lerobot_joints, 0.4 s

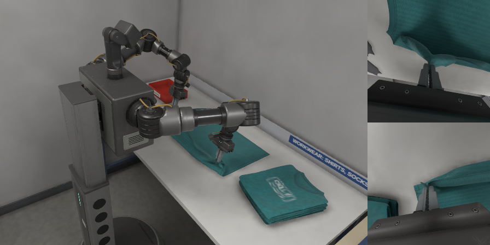R joints 95 29 -118 98 -68 12 -22, 477 -244 80, -21 0 -98, 0 100 0, 4. L joints 106 22 -119 96 -70 24 -19, 503 202 164, -21 0 -98, 0 -100 0, 4. Torso joints 783. Base. Camera -414 -1070 1046, 52 67 -53, 81 -59 6
{"right_j1.pos": 94.9, "right_j2.pos": 28.9, "right_j3.pos": -118.3, "right_j4.pos": 98.1, "right_j5.pos": -68.3, "right_j6.pos": 11.9, "right_j7.pos": -22.1, "right_grip.pos": 3, "left_j1.pos": 105.6, "left_j2.pos": 22.2, "left_j3.pos": -119.2, "left_j4.pos": 95.9, "left_j5.pos": -69.6, "left_j6.pos": 23.6, "left_j7.pos": -18.8, "left_grip.pos": 4, "t1.pos": 783.3, "forward.pos": 0.0, "left.pos": 0.0, "turn_left.pos": 0.0}

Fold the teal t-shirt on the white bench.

{"right_j1.pos": 94.5, "right_j2.pos": 31.5, "right_j3.pos": -117.3, "right_j4.pos": 106.3, "right_j5.pos": -68.5, "right_j6.pos": 8.6, "right_j7.pos": -16.8, "right_grip.pos": 1, "left_j1.pos": 105.6, "left_j2.pos": 25.1, "left_j3.pos": -117.2, "left_j4.pos": 104.8, "left_j5.pos": -69.5, "left_j6.pos": 20.6, "left_j7.pos": -12.8, "left_grip.pos": 2, "t1.pos": 783.3, "forward.pos": 29.2, "left.pos": 0.0, "turn_left.pos": 0.1}
